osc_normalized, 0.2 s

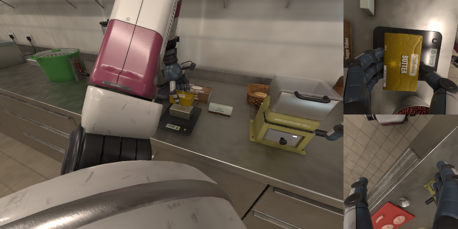R 455 68 267, 0 0 -100, 0 100 0, 126, tips 0 -75 145, 23 74 147, 0 74 147, -23 74 147. L 364 600 117, 22 -22 -95, -70 -71 1, 56, tips 0 38 145, 23 -36 147, 0 -36 147, -23 -36 147. Camera 114 81 434, 30 75 -59, 93 -37 0

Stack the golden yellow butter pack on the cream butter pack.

[0.000, 0.000, 0.000, 0.000, 0.000, 0.000, -1.00, 0.000, 0.000, 0.000, 0.000, 0.000, 0.000, 0.000, 0.000, 0.000, 0.000, 0.000, 0.000, 0.007, -0.001, -0.042, 0.000, 0.000, 0.000, 0.33, 0.000, 0.000, 0.000, 0.000, 0.000, 0.000, 0.000, 0.000, 0.000, 0.000, 0.000, 0.000]
